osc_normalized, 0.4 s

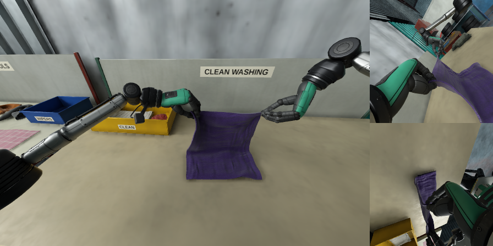R 583 -241 1040, 38 76 -53, -62 -21 -75, 0, tips 14 41 124, 23 50 126, 3 50 126, -13 47 122, -28 49 110. L 568 12 1033, 29 -56 -77, -3 80 -59, 0, tips 14 -36 125, 19 -53 126, 4 -50 126, -13 -47 122, -28 -49 110. Base. Head 6 24. Camera 172 9 1266, 82 9 -56, 10 -100 -2

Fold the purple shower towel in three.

[0.011, 0.001, -0.028, -0.001, 0.016, -0.012, 1.00, 0.000, 0.000, 0.000, 0.000, 0.000, 0.000, 0.000, 0.000, 0.000, 0.000, 0.000, 0.000, 0.000, 0.000, 0.000, 0.010, -0.003, -0.027, -0.002, 0.002, 0.017, 1.00, 0.000, 0.000, 0.000, 0.000, 0.000, 0.000, 0.000, 0.000, 0.000, 0.000, 0.000, 0.000, 0.000, 0.000, 0.000, 0.000, 0.000, 0.000, 0.000, 0.000]
